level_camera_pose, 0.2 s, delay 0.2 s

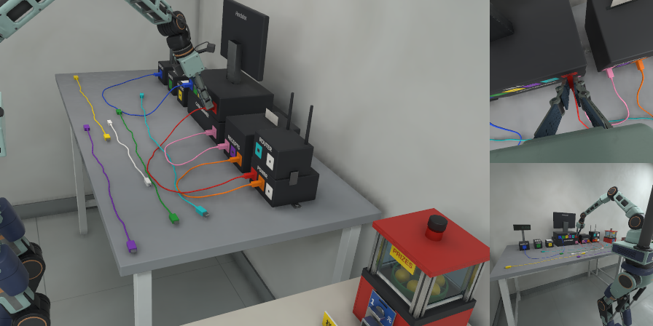R -80 552 1493, 40 90 16, 40 -2 -92, 12. Base. Camera 1547, 4 46 89, 100 -8 0
R480638623540590516540498408012 B500500500

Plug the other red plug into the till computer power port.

R481638623541590517540499408000
